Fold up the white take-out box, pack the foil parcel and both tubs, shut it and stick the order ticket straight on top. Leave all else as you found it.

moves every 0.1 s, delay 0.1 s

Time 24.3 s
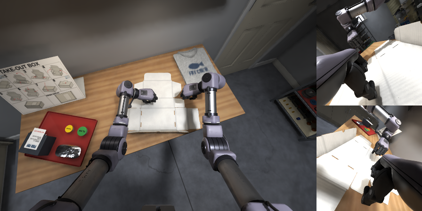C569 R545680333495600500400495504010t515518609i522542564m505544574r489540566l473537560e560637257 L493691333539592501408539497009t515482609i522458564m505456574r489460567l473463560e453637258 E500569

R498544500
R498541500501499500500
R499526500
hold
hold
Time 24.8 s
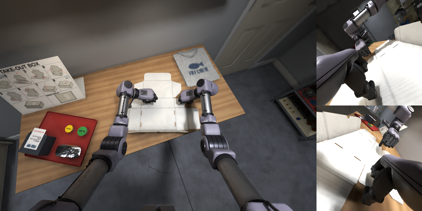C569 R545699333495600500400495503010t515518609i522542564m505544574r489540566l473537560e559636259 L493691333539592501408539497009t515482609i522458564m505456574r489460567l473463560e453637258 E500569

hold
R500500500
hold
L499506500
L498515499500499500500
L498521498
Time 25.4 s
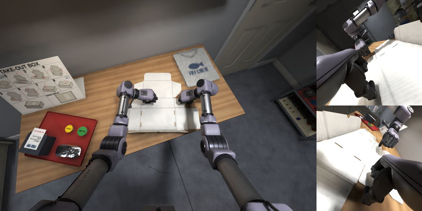C569 R545698333495600500400495503010t515518609i522542564m505544574r489540566l473537560e559637258 L493693333539592501408539497009t515482609i522458564m505456574r489460567l473463560e453637258 E500569

R500500500 L498522498
R500503500 L497518499
R499508501 L496514498
R498512499 L496516495
R498513499
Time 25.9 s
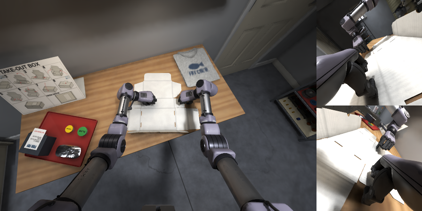C569 R544701333495600500400495503010t515518609i522542564m505544574r489540566l473537560e559636259 L491699334537593502407537496005t519477608i522458564m505456574r489460567l473463560e452636260 E500569

R495510499
R491505499
R487504498
R486504497
R487504496
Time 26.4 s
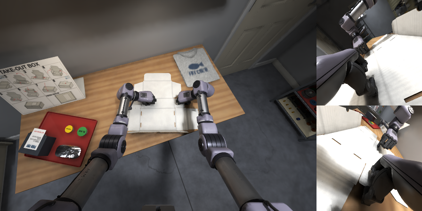C569 R541703334496600501400496503011t516517608i522542564m505544574r489540566l473537560e556636260 L491700334535594503406535495004t519476608i522458564m505456574r489460567l473463560e452636259 E500569

hold
R490500496499500506500
R492492496500500514500
R493486496500500520500
R494483497500500522500
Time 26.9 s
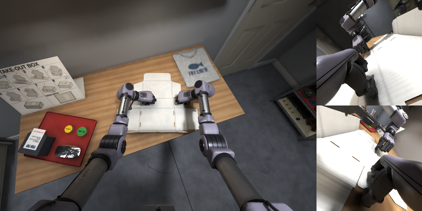C569 R540701333486599501401486503014t515514611i522542564m505544574r489540566l473537560e558636259 L491699334534594503406535495005t518478608i522458564m505456574r489460567l473463560e453636259 E500569

R492482498500499522500
R488482498500499522500
R481480498500500519500
R472479497500500512500
R458484495
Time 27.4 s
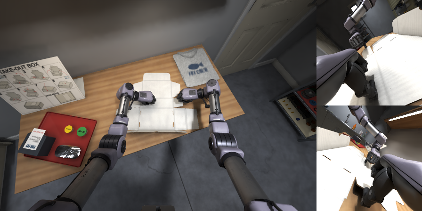C569 R536690334455589502411455503012t516516609i522542564m505544574r489540566l473537560e567634260 L491699334534594503406534495009t517481608i522458564m505456574r489460567l473463560e452636259 E500569

R445494495500499501500
R440511494499500497500
R444527493499500494500
R462528497500500494500
R479530499500500495500
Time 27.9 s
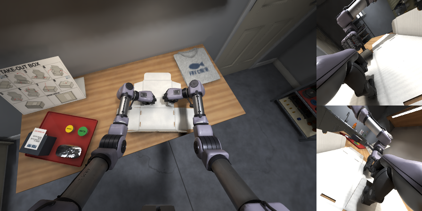C569 R510693333460592501408460502009t515519608i522542564m505544574r489540566l473537560e549636258 L491699334534594503406534496005t517478608i522458564m505456574r489460567l473463560e453636259 E500569

R491526498
R498514498
R503498497500500501500
R506482496500500505500
R511468497500500508500
